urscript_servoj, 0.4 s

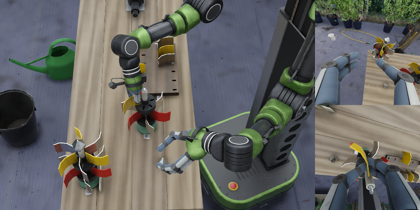R joints -13 19 80 32 -89 110, 571 -59 226, -3 -12 -99, -7 -99 12, 0, tips 0 -7 144, 12 6 147, -12 7 146. L joints 28 13 104 69 -104 47, 623 303 423, 78 -28 -56, -34 -94 0, 40, tips 0 29 145, 12 -28 147, -12 -28 147. Torso joints 840. Base. Camera 873 844 1543, -23 -52 -82, -91 41 -1
servoj([-0.2356, 0.3386, 1.3889, 0.5538, -1.5513, 1.9284]) # right
rq_move(255) # right
set_thumb([0.000, -0.007, 0.144]) # right
set_index([0.012, 0.006, 0.147]) # right
set_middle([-0.012, 0.007, 0.146]) # right
servoj([0.4958, 0.2283, 1.8218, 1.1970, -1.8216, 0.8278]) # left
rq_move(174) # left
set_thumb([0.000, 0.029, 0.145]) # left
set_index([0.012, -0.028, 0.147]) # left
set_middle([-0.012, -0.028, 0.147]) # left
set_torso([0.840])
set_base([0.000, 0.000, 0.0000])

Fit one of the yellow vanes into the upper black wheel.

servoj([-0.2526, 0.3720, 1.3414, 0.5773, -1.6509, 1.7456]) # right
set_thumb([0.000, 0.017, 0.129]) # right
set_index([0.012, -0.018, 0.133]) # right
set_middle([-0.012, -0.013, 0.136]) # right
rq_move(175) # left
set_thumb([0.000, 0.028, 0.145]) # left
set_base([0.000, 0.000, -0.0001])
